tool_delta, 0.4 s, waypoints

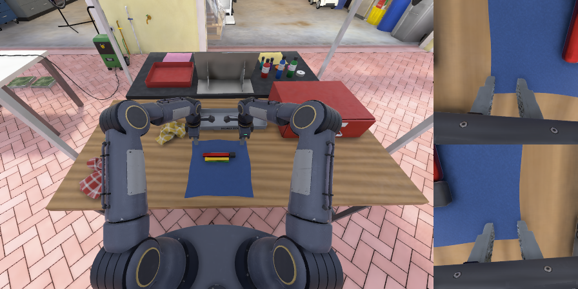R 133 658 551, 0 100 0, 0 0 100, 31. L -108 658 550, 1 100 0, 0 0 -100, 28. Base. Head 0 52. Camera 693, 0 78 62, 100 0 0

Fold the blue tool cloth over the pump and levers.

R500498521 L499500521500499500500 B500500500
